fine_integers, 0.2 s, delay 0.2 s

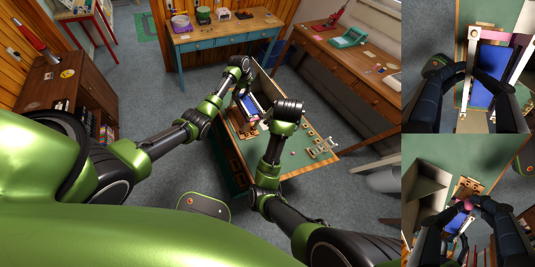R 571 -188 269, 22 3 -97, -88 44 -19, 9, tips 0 -14 145, 12 12 147, -12 12 146. L 731 -24 212, -5 2 -100, 58 -81 -4, 7, tips 0 14 145, 12 -11 146, -12 -11 146. Base. Camera 98 19 835, 47 15 -87, 30 -96 0
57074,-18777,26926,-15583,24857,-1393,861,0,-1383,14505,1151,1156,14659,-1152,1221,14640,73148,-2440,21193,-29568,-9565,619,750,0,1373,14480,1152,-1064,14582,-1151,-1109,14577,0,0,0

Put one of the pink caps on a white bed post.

57069,-18786,26934,-15581,24855,-1389,0,0,-536,14181,1151,562,14426,-1151,342,14273,73175,-2475,21086,-29563,-9566,630,1138,0,1650,14489,1152,-1299,14596,-1152,-1351,14591,-5,-18,-2
